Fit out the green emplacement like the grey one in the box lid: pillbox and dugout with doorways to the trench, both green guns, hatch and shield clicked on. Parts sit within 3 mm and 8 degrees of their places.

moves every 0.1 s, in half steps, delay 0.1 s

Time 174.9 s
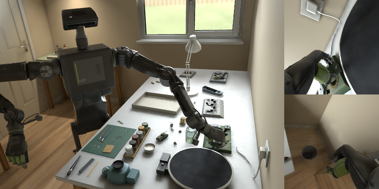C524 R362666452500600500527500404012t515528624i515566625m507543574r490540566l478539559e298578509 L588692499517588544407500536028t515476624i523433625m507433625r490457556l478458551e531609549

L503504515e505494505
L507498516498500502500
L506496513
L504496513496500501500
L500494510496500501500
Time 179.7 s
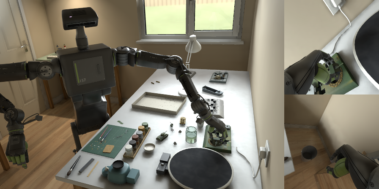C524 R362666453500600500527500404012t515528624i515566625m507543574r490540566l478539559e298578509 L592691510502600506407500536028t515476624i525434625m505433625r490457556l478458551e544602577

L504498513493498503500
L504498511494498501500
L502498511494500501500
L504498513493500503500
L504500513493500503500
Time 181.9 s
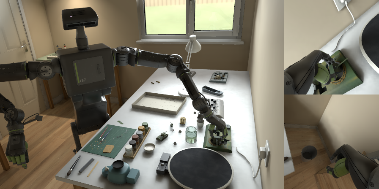C524 R362666453500600500527500404012t515528624i515566625m507543574r490540566l478539559e298578509 L594693516499600499406500535028t514476624i523433625m507433625r490457556l478458551e545602584

L498498502496498499500
L498498502496496501500
L500498500496496501500e501494496
L500498500498496502500
L498496498498496500500
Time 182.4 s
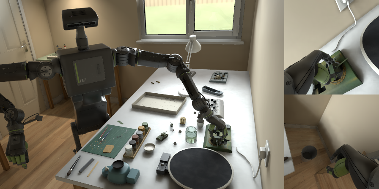C524 R362666453500600500527500404012t515528624i515566625m507543574r490540566l478539559e298578509 L594693516499600497406500533028t514476624i523433625m507433625r490457556l478458551e545602584

L498496500500496500500
L498498500500496500500
hold
hold
hold
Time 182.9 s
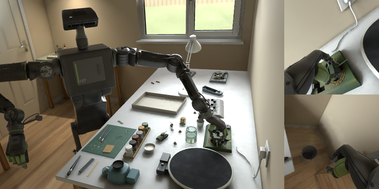C524 R362666453500600500527500404012t515528624i515566625m507543574r490540566l478539559e298578509 L594693515499600496405500530028t514476624i523433625m507433625r490457556l478458551e545602583

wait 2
L499496504498498502500
L499496504498494502500
L499496504498494502500t504466487m499517493
L499498504498494500500
L501498504498494500500
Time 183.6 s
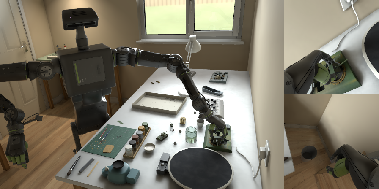C524 R362666453500600500527500404012t515528624i515566625m507543574r490540566l478539559e298578509 L594693516498600495404500527028t514476624i523433625m507433625r490457556l478458551e545602584

L501496504496494501500
L501496506
L499498506498498500500
L499498504502498500500
L499496504506498499500
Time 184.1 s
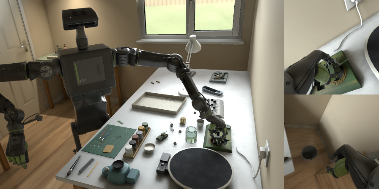C524 R362666453500600500527500404012t515528624i515566625m507543574r490540566l478539559e298578509 L595693517498600492403500523028t515476624i523433625m507433625r490457556l478458551e545602585

L500496502509500498500
L498496500511502496500
hold
hold
hold
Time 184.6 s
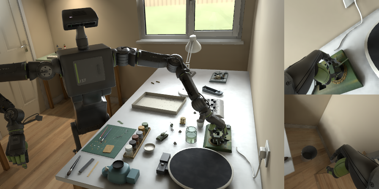C524 R362666453500600500527500404012t515528624i515566625m507543574r490540566l478539559e298578509 L594692517500600499403500523028t515476624i523433625m507433625r490457556l478458551e545602583

hold
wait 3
L500500502498496502500
L501500504493494503500
L499502506491494504500
L498502508489496502500
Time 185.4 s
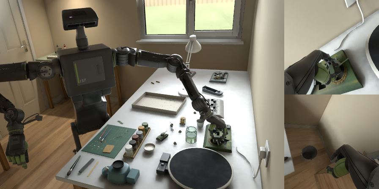C524 R362666453500600500527500404012t515528624i515566625m507543574r490540566l478539559e298578509 L595693517499600497402499520028t515476624i523433625m507433625r490457556l478458551e545602583

L499502506492498500500
L499502504496498501500
L500500500500500500500
L498500500504500499500
L498500498508500500500
